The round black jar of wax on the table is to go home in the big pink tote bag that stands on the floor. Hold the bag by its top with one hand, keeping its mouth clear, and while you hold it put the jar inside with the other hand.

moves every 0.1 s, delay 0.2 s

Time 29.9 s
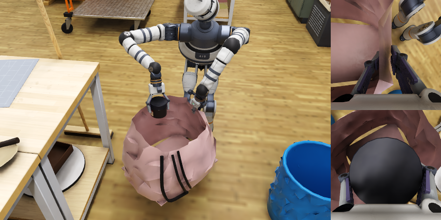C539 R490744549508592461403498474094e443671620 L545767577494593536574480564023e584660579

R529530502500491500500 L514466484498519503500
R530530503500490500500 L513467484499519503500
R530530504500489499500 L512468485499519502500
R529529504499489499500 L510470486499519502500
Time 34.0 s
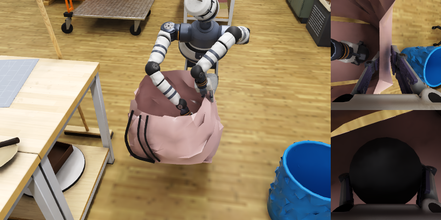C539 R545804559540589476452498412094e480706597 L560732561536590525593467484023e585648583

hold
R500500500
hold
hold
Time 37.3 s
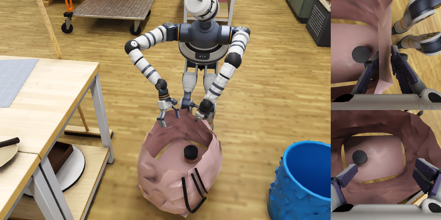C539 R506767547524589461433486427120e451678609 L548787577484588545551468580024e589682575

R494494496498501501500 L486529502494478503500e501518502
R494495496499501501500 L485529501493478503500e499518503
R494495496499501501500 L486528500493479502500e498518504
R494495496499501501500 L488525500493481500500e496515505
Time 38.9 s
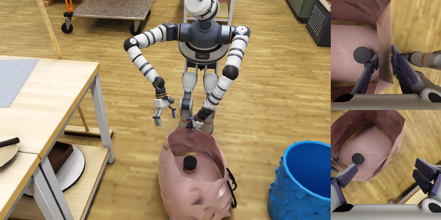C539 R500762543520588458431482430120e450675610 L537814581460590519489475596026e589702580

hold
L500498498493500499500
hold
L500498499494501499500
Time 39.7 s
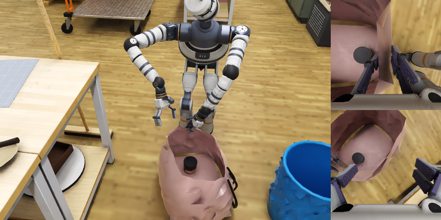C539 R500762543520588458431482430120e450675610 L537814581460590518489476597026e590702580

L498509497
L498513497493500500500
L499515498493500500500
L500517499
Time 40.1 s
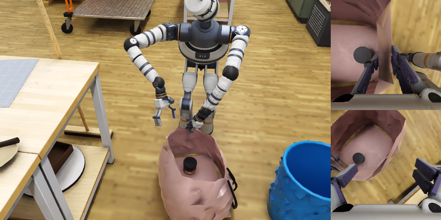C539 R500762543520588458431482430120e450675610 L536816580459590516488477597026e590705581

L501515498492499500500
L501512498
L500508498
L500505499494500500500
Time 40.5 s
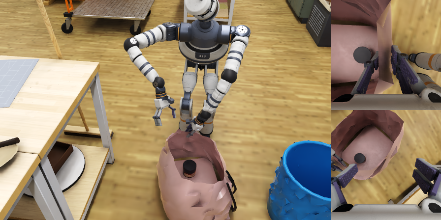C539 R500762543520588458431482430120e450675610 L536823580459590515489479597026e589712585

L500502499
hold
hold
L500497500
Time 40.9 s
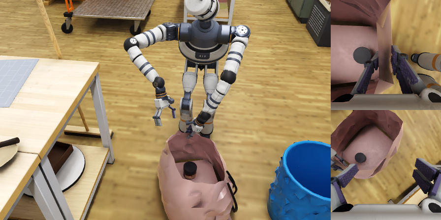C539 R500762543520588458431482430120e450675610 L536825580459590514489480597025e589714586

hold
hold
L500499497
hold
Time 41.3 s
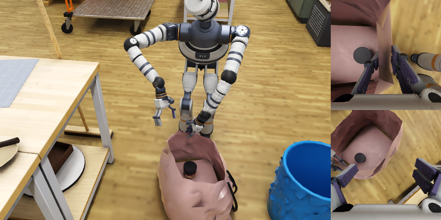C539 R500762543520588458431482430120e450675610 L537825581459590514488480597025e590713586

hold
hold
L499501498500500500540
L499501498500500500540
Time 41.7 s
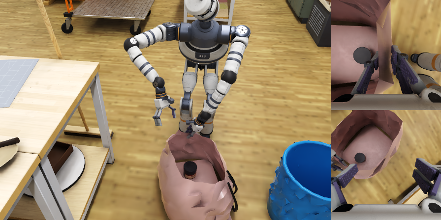C539 R500762543520588458431482430120e450675610 L537825581459590514488480597025e590714586

L499501499498500500540
L499500499495500500540
L500500499496500500540
L501501501498500500540
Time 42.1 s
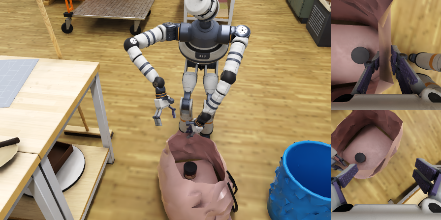C539 R500762543520588458431482430120e450675610 L536825580459590516488477597029e589715587

L500501501499500500525
hold
L500500500
hold
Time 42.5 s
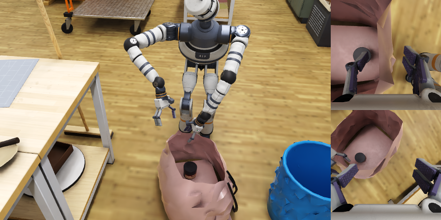C539 R500762544520588458431482430120e450675610 L536825580459590514489480597087e589714586

hold
L503495499
L506488497
L512475495
L516464494
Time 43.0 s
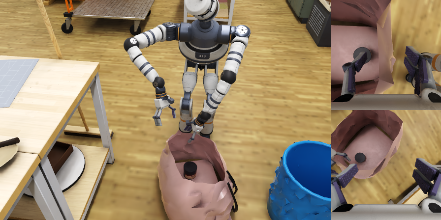C539 R500762544520588458431482430120e450675610 L537825580459590514488480597087e589713586

L523457495
L528456499
L535458503
L539462508
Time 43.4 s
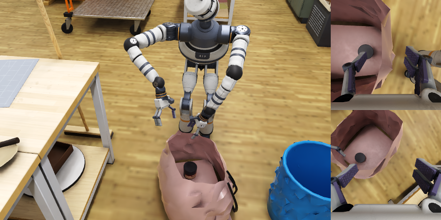C539 R500762544520588458431482430120e450675610 L543812578459590513488481597087e595699577

L535471510
L528481509
L518490506
L508496503
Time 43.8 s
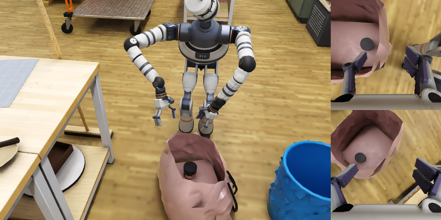C539 R500762544520588458431482430120e450675610 L557797580459590512488481597087e609683571

hold
hold
hold
hold
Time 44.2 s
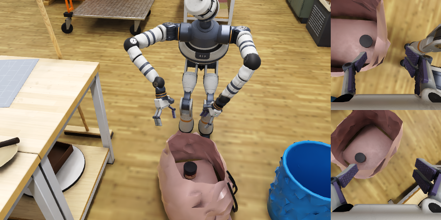C539 R500762544520588458431482430120e450675610 L562794582459590513488480597087e613681571

hold
L501499501
hold
hold
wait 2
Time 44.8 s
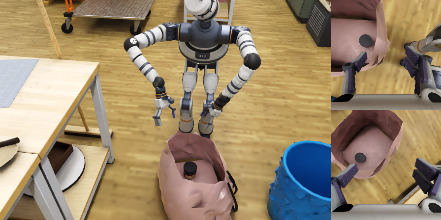C539 R500762544520588457431482430120e450675610 L562794582459590514488480597087e613680571

hold
hold
hold
hold
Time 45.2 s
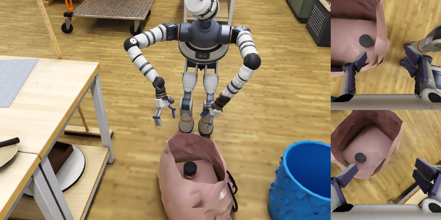C539 R500762544520588458431482430120e450675610 L562794582459590514488480597087e613680571

hold
hold
